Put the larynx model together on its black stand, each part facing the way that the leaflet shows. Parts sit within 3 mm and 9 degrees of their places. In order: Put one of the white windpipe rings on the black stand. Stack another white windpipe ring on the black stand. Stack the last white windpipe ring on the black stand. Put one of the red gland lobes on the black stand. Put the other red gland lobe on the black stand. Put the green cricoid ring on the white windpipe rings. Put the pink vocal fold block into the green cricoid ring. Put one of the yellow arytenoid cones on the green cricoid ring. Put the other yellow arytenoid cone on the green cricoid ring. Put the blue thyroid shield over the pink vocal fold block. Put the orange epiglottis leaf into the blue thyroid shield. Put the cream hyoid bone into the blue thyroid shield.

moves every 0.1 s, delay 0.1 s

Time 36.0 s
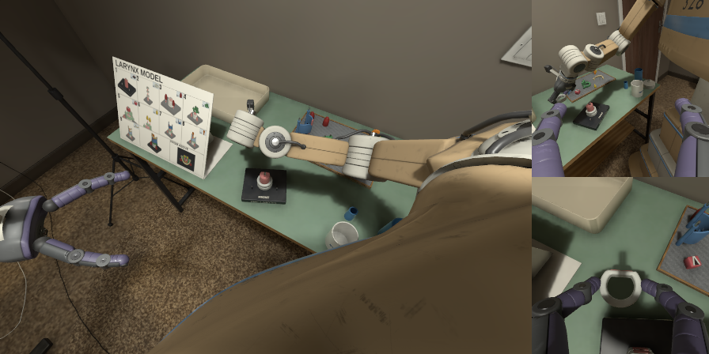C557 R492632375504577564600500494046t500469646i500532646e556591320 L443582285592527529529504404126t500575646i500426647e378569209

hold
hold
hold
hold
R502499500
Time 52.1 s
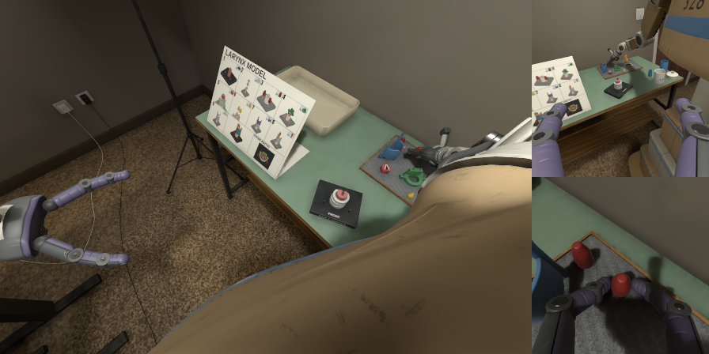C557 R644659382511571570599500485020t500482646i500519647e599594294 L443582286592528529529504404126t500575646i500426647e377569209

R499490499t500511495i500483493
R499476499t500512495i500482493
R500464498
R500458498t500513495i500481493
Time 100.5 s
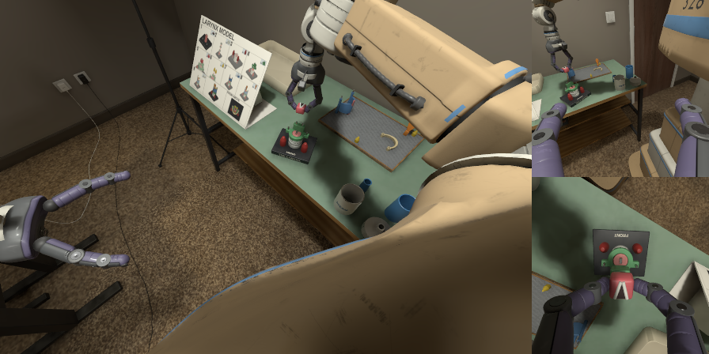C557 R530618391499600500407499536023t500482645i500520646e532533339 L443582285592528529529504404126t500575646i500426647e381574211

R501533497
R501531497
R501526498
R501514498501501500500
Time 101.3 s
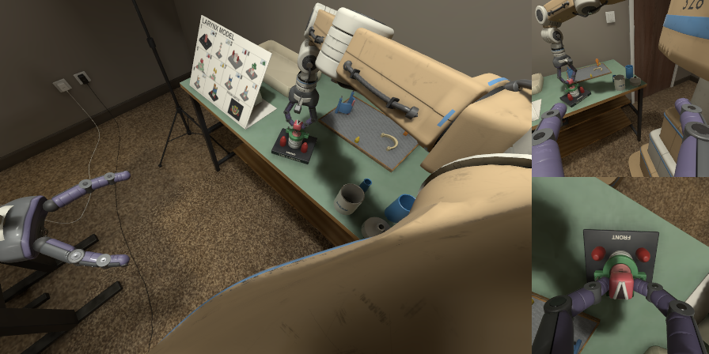C557 R530634391499600501407499537023t500481646i500520646e536545340 L443582285592528529529504404126t500575646i500426647e381574211

hold
hold
R501500497
R501502496501499500500
R501503496
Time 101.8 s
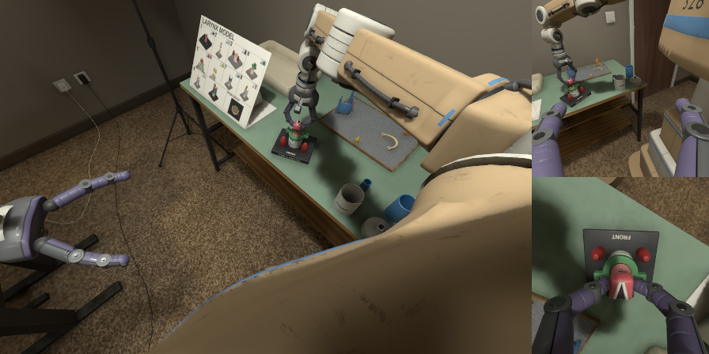C557 R530635392499600501407499537023t500481646i500520646e537546341 L443582285592528529529504404126t500575646i500426647e381574211

R501504496
R501504497
R501504497
R501504497
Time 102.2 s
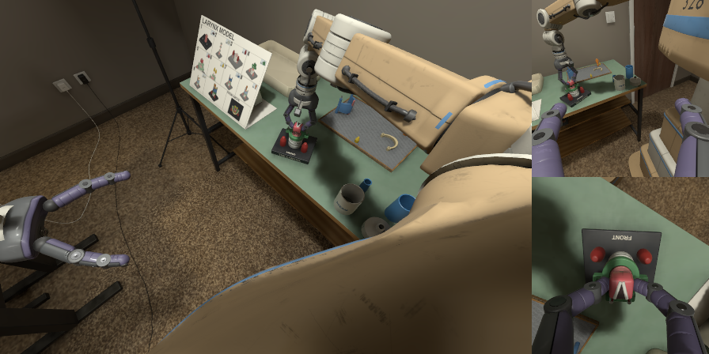C557 R530637391499600501407499536023t500481646i500520646e536547340 L443582285592528529529504404126t500575646i500426647e381574211

R501504497
R501504497
R501504497
R501505497
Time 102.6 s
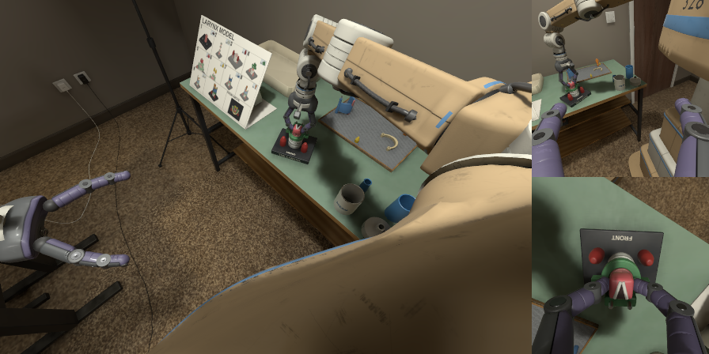C557 R530640391499600501407499536023t500481646i500520646e538549340 L443582285592528529529504404126t500575646i500426647e381574211

R501505497
R501504497
hold
R501498496
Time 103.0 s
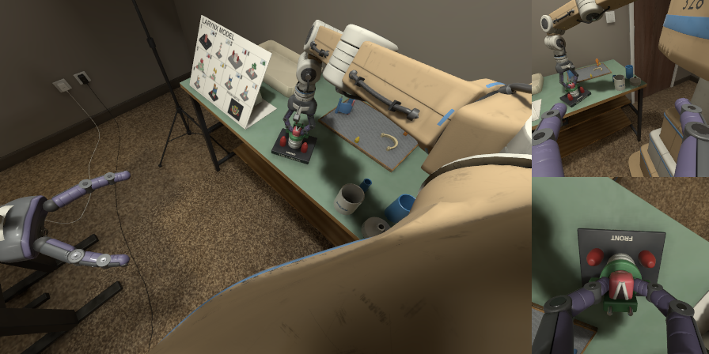C557 R530642392499600501407499536023t500481646i500520646e541551341 L443582285592528529529504404126t500575646i500426647e381574211

hold
hold
hold
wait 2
R501497497t500511496i500483494
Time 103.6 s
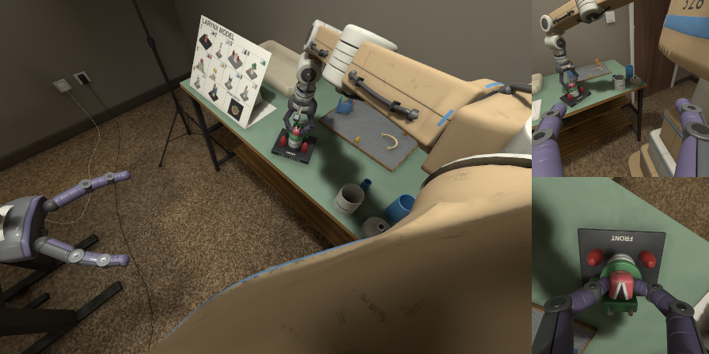C557 R530642391499600501407499536023t500481646i500520646e541551341 L443582285592528529529504404126t500575646i500426647e381574211

Rt500505499i500492498
R501496497t500499500i500501500
R501495496t500497500i500503500
R501488496t500496500i500504500
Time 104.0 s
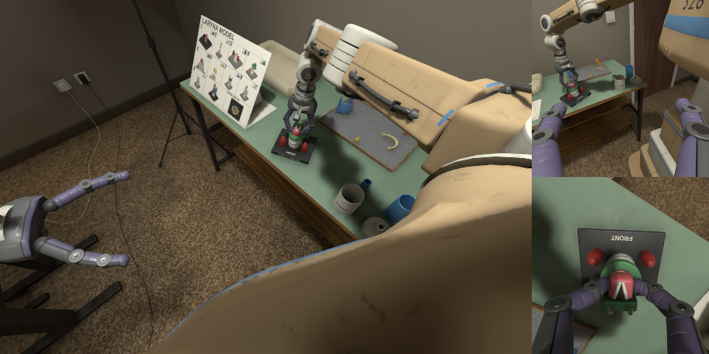C557 R530641392499600501407499536024t500480646i500521646e541551341 L443582285592528529529504404126t500575646i500426647e381574211

R501481496t500494500i500505500
R501478496i500503500
R501481497
R501488496
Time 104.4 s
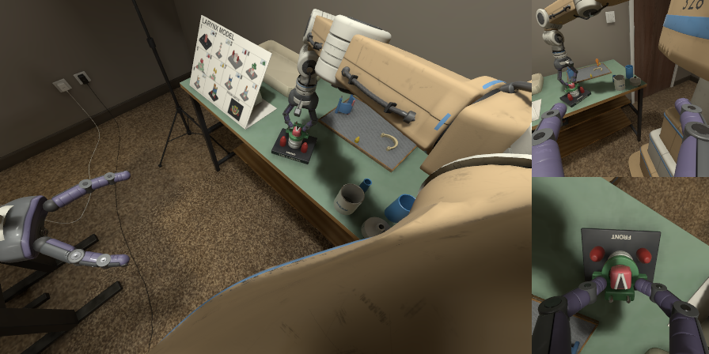C557 R530636392499600502407499536035t500474646i500526646e536547340 L443582285592528529529504404126t500575646i500426647e381574211

hold
hold
hold
R503487496500505500500t500502500i500497500
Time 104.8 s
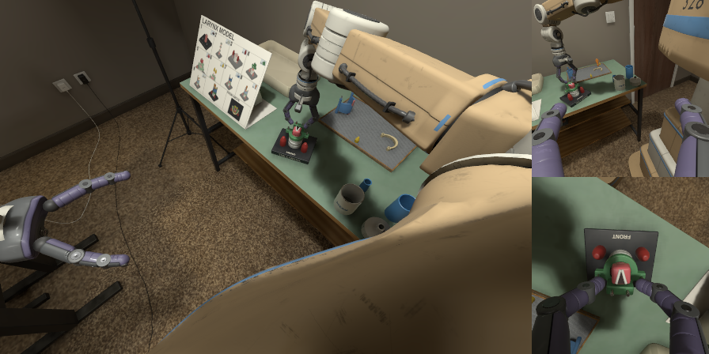C557 R530633391499600501407499536036t500473646i500526646e534545340 L443582285592528529529504404126t500575646i500426647e381574211

R507478495499512501500t500507498i500491498
R511482494498521502500t500503499i500497499
R515496492496528503500t500507498i500490497
R517503492496532504500t500499501i500502501
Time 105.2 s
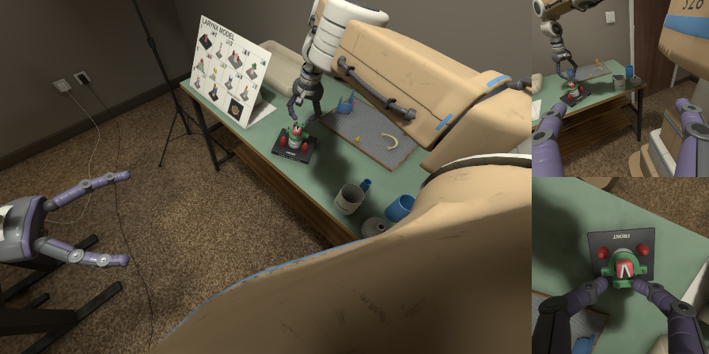C557 R532627391498600500414498550026t500478645i500521645e533541340 L443582285592527529529504404126t500575646i500426647e381574211

R518504492496534504500t500498501
R518503492496533504500i500505502
R518503491496534504500
R518503491497533504500e507495502
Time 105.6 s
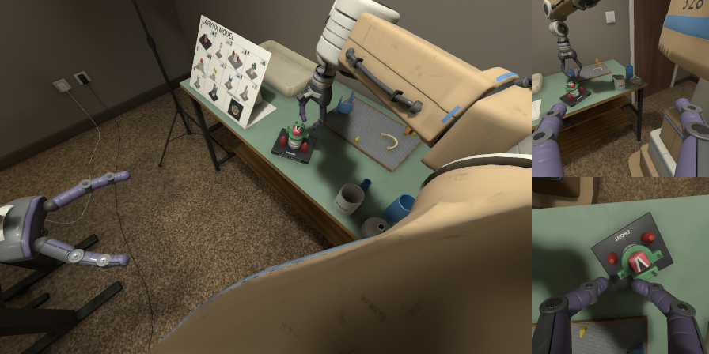C557 R539629388491600497446498584028t500477646i500522646e536540341 L443582285592528529529504404126t500575646i500426647e381574211

R519504491498534505500e504493502
R519504490499533505500e503494501 Le500498502
R519504490500534505500
R519502491501533505500
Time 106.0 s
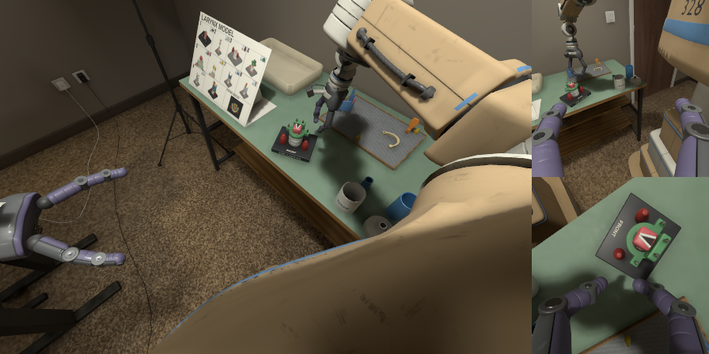C558 R546629385484599500492499600030t500477646i500523646e538535342 L443579285592528529529504404126t500575646i500426647e380573211

R520506490500533505500
R520504490501532505500
R522505490502533504500
R522505489503533504500
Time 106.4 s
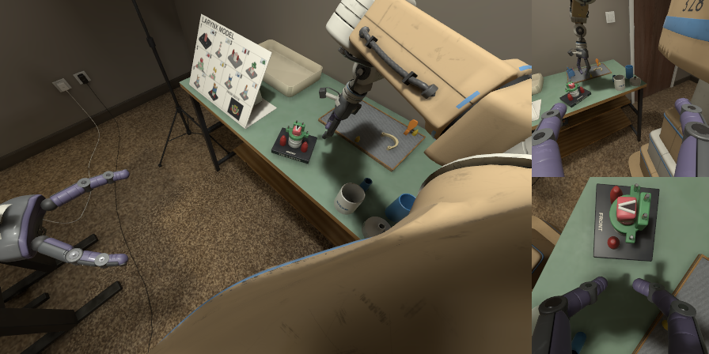C557 R554633382479597510539499592030t500476646i500523646e539535342 L443581285592527529529504404126t500575646i500426647e380573211

R523505489503534504500e504496502
R524506488503534504500e505497502
R525506488504533503500e504498502
R526507486504534502500e503499502
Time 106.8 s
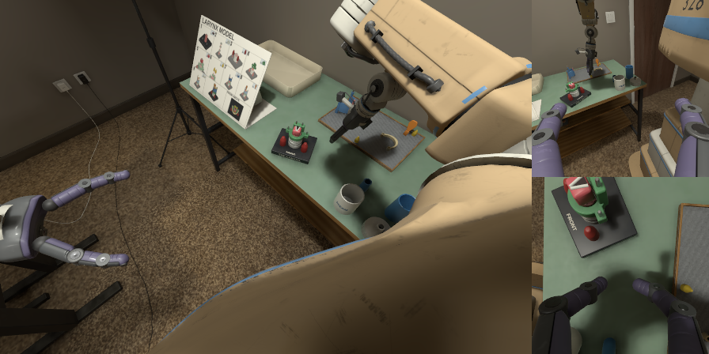C557 R563637378481595524577500564030t500476646i500523646e541535343 L443582285592527529529505404126t500575646i500426647e381574211

R527507486504534502500e502502501
R529507485505534501500e501503501
R531508485505532500500e498510499
R530508486505529500500e494516498
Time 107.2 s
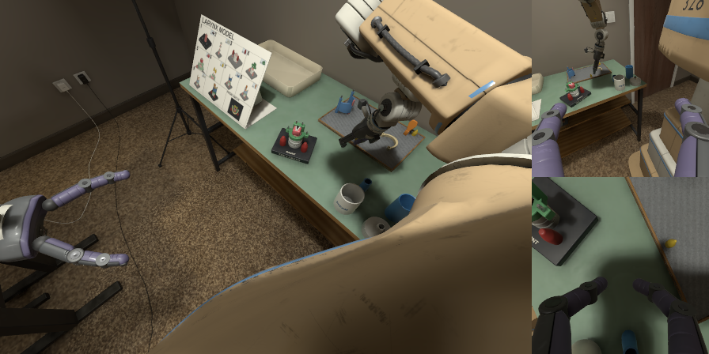C557 R575640374493593536598500521030t500476646i500523646e543535343 L443581285592528529529504404126t500575646i500426647e380574211

R527507487504524500500e493517498
R521504490503518500500e494515497
R518505491502514500500e494516497
R527507487502517499500e498517498
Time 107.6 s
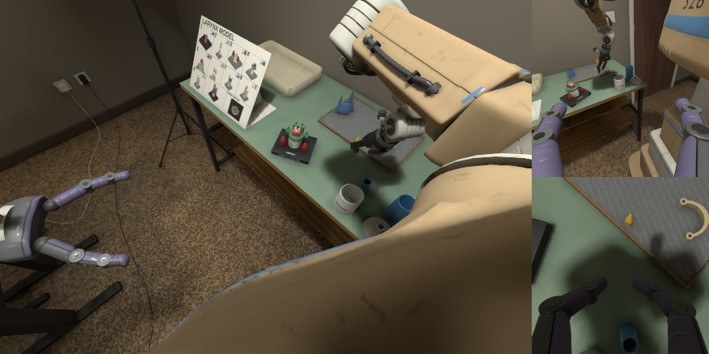C557 R586643369506591542599500485030t500476646i500523646e541542343 L443582285592528529529504404126t500575646i500426647e380574211

R538510482503522499500e501525497
R540511482503521499500
R533509485503516499500
R519504491502508499500
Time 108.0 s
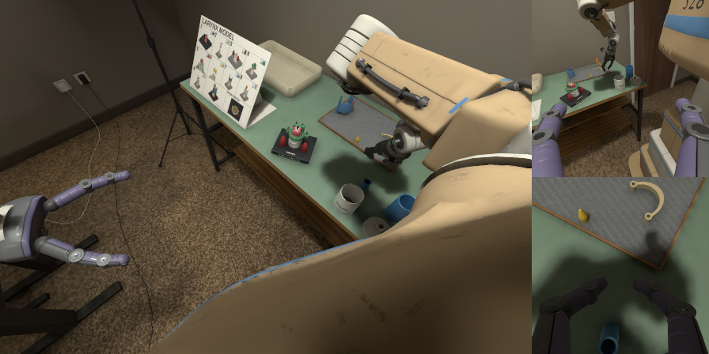C557 R600647363518589542591500459030t500476646i500523646e543550342 L443582285592528529529504404126t500575646i500426647e381574211

R507500495500503499500
hold
R499498499
hold
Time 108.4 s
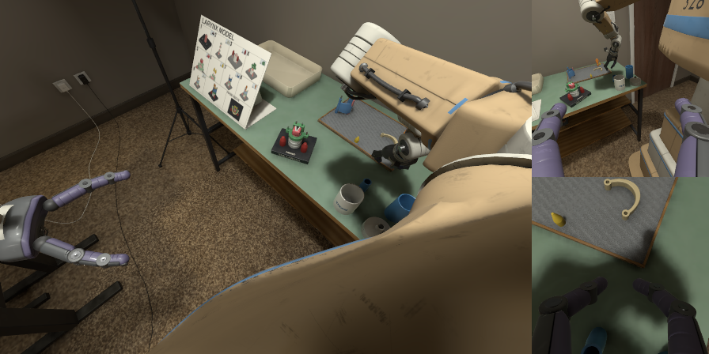C557 R604649361522589541588500453030t500476646i500523646e545552342 L443582285592528529529504404126t500575646i500426647e380574211

hold
R500499500
R499498501
hold
hold
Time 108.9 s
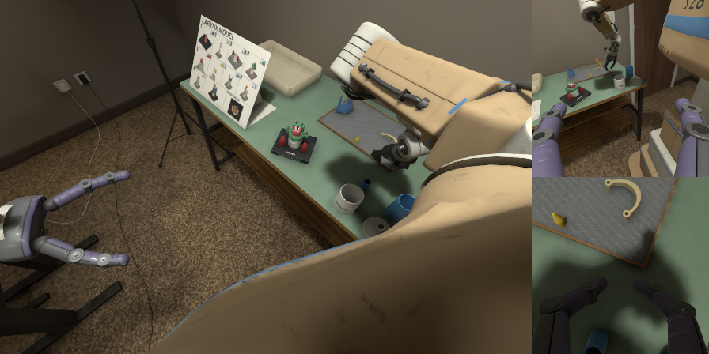C557 R604649362522589541588500453030t500476646i500523646e544552342 L443582285592528529529504404126t500575646i500426647e380574211

hold
R501499499 B502500500
B507498500
B516496500
B524494500
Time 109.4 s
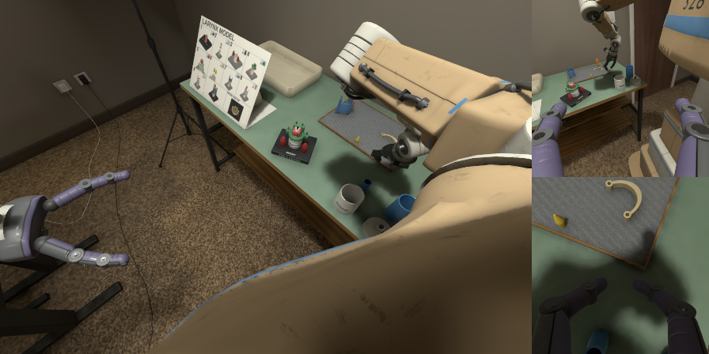C557 R604649362522588541588500453030t500476646i500523646e544552343 L443582286592528529529505404126t500575646i500426647e380574212

B532492500
B538490500
B541489500
B542489500
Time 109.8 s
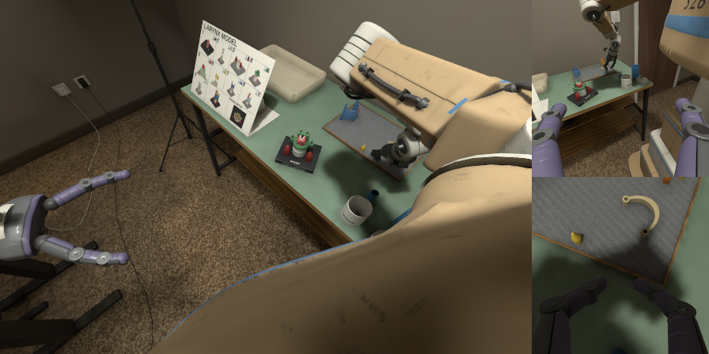C557 R604649362522588541588500453030t500476646i500523646e544552342 L442582286592527529529504404126t500575646i500426647e380574212

B541490500
B538491500
B532492500
B526493500
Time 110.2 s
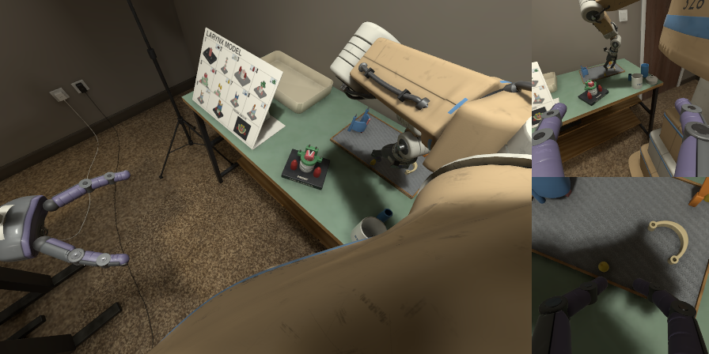C558 R604649361522589541588500453030t500476646i500523646e545552341 L443582285592528529529504404126t500575646i500426647e381574211

B517495500
B508498500
hold
hold
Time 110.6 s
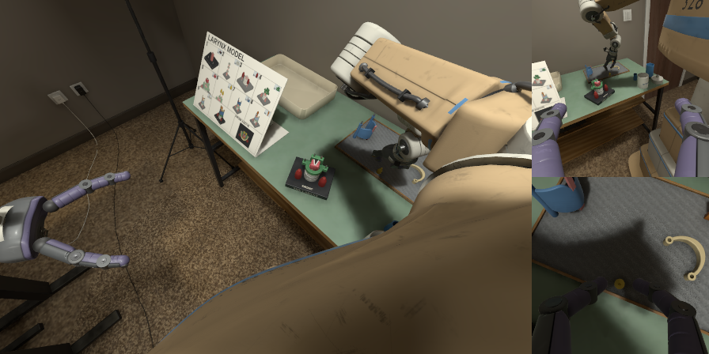C558 R605649361522589541588500453030t500476646i500523646e545552341 L443582285592528529529504404126t500575646i500426647e381574210

hold
hold
hold
hold
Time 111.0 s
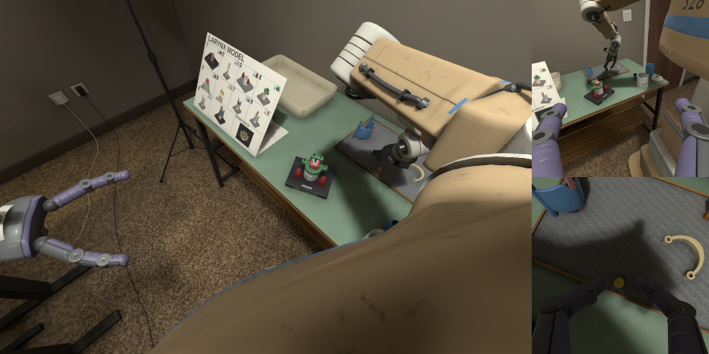C557 R604649362522588541588500453030t500476646i500523646e544552342 L443582285592527529529505404126t500575646i500426647e380574211

hold
hold
Re493507497
Re488515493
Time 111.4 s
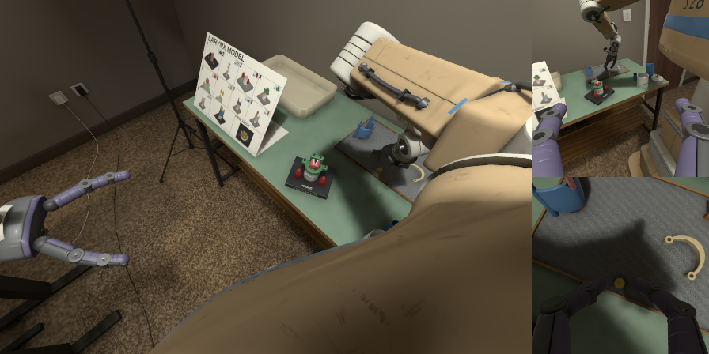C557 R604649362522589541588500453030t500476646i500523646e544552342 L443582285592528529529504404126t500575646i500426647e380574211

Re487516492
hold
hold
hold
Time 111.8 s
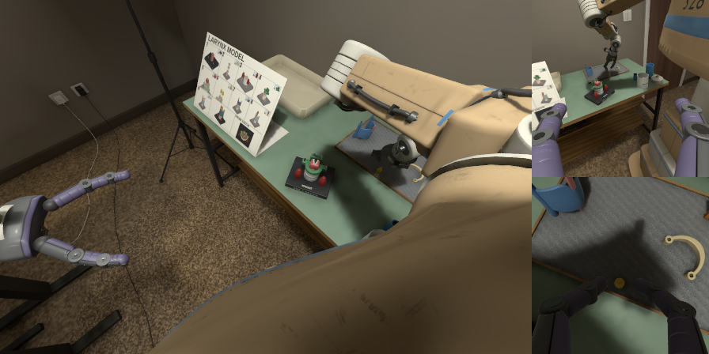C557 R604649362522589541588500453030t500476646i500523646e541557340 L443582285592528529529504404126t500575646i500426647e381574211

R500507499
R500515500
R501519500
R501519499e498517493
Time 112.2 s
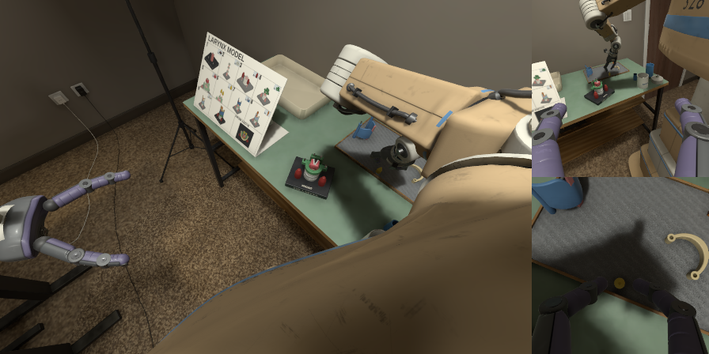C557 R604652362522589541588500453030t500476646i500523646e541559339 L443582285592528529529504404126t500575646i500426647e380574211

R501517499e494520490
R500515499e493520489
R500508499e495512493
R499502499501500500500
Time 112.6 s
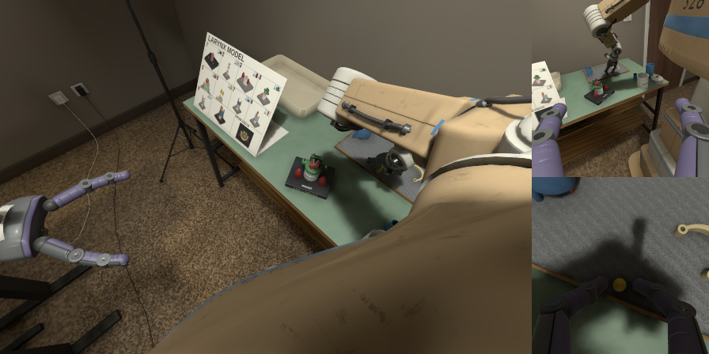C557 R604660362522589541588500453030t500476646i500523646e540567335 L443582285592528529529504404126t500575646i500426647e380574211

hold
R501498498
hold
Rt500504500i500495500
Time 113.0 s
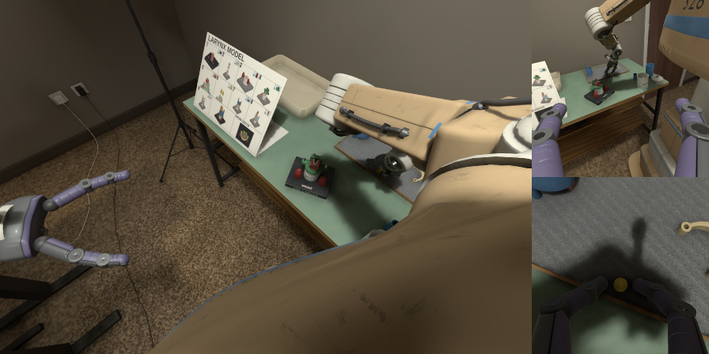C557 R604661362522588542588500453030t500476646i500523646e540568335 L443582285592528529529504404126t500575646i500426647e380574211

hold
Rt500505500
Rt500504500i500495500
Rt500504500i500495500
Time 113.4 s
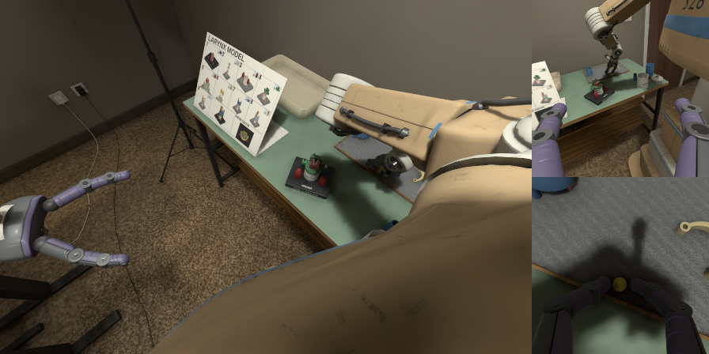C557 R604660362522588542588500453022t500480646i500518646e540568335 L443582285592528529529504404126t500575646i500426647e380574211

Rt500504500
Rt500504500i500495500
Rt500501499i500497499
Rt500506498i500490496
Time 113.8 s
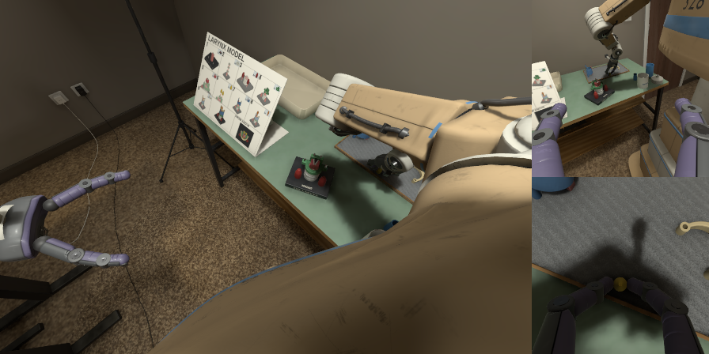C557 R604660362522588542588500453014t500484646i500515647e540568335 L443582285592528529529504404126t500575646i500426647e380574211

Rt500510495i500483492
R499497500t500513495i500482492
R495485501500499500500i500482492
R488472504500498500500
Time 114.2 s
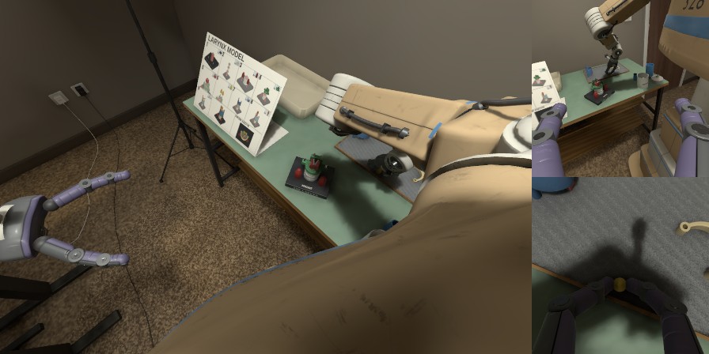C557 R604660362522588542588500453011t500485645i500513646e540568335 L443582285592528529529504404126t500575646i500426647e380574211

R473469509500495500500
R460472513500491500500
R451474513500487500500
R450474510500485500500e468475491
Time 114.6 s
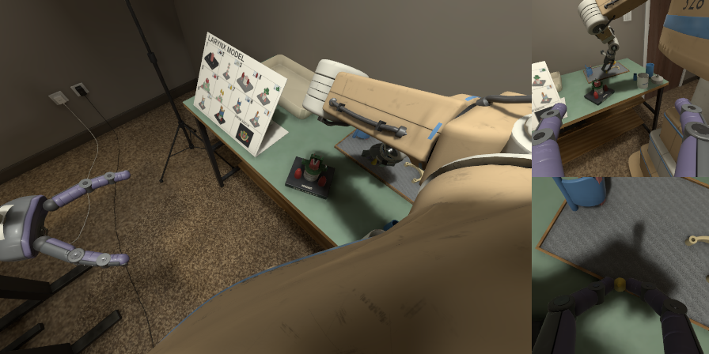C557 R594650366519588543591500459011t500485645i500513646e530560334 L443582285592528529529504404126t500575646i500426647e380574211

R450475504500484500500e470475489
R450477499500482501500
R453479496500481501500
R455481494500480501500
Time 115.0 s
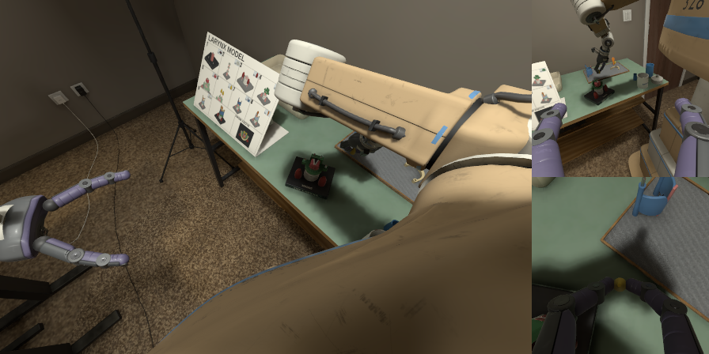C557 R573640368509588546598500481011t500485645i500513646e518551330 L443582285592527529529504404126t500575646i500426647e381574211

R457483491500480501500
R460484489500480500500
R461484488500480500500e487481490
R463486489500481501500e493478494
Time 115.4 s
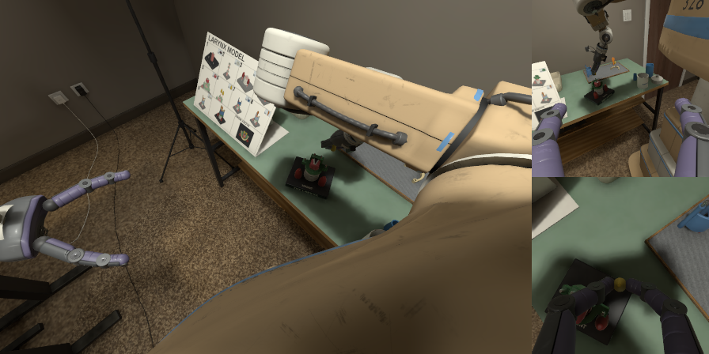C557 R554632365496588547600499509011t500485645i500513646e509544324 L443582285592527529529504404126t500575646i500426647e381574211

R473496491499486501500e497483498
R484506495499491501500e499495500
R493507498
hold
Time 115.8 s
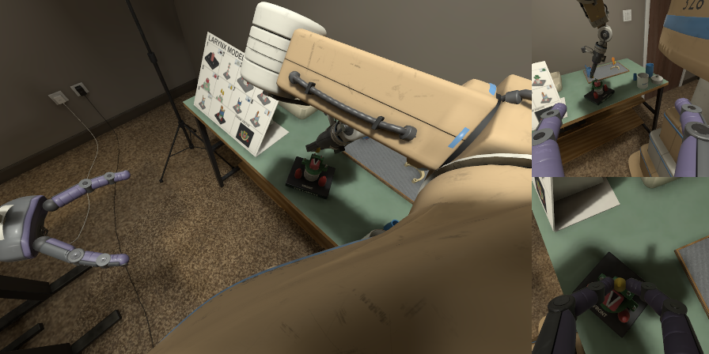C557 R542630361486588545595500530011t500485645i500513646e507538322 L443582285592527529529504404126t500575646i500426647e381574211

hold
hold
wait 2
R503499499
hold
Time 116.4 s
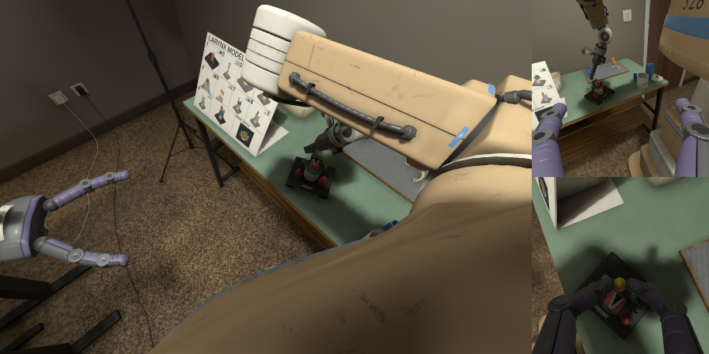C557 R541632361485588544595500531011t500485645i500513646e507539322 L443582285592527529529504404126t500575646i500426647e381574211

hold
hold
R501500500
R501502500
R501504499
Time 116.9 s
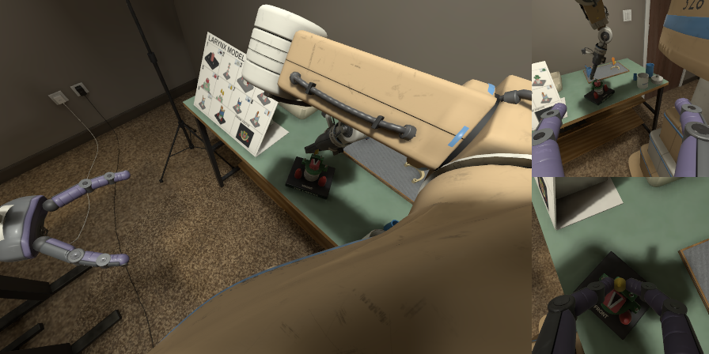C557 R542632361485588544595500531011t500485645i500513646e507539323 L443582285592527529529504404126t500575646i500426647e381574211

R501504499
R501504499
R501505499
R501505499
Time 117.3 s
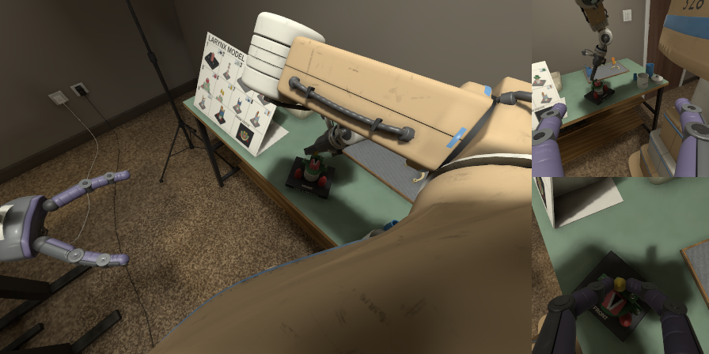C557 R542634361485588544595500531011t500485645i500513646e507541322 L443582285592527529529504404126t500575646i500426647e381574211

R501504500
hold
R501500499
hold
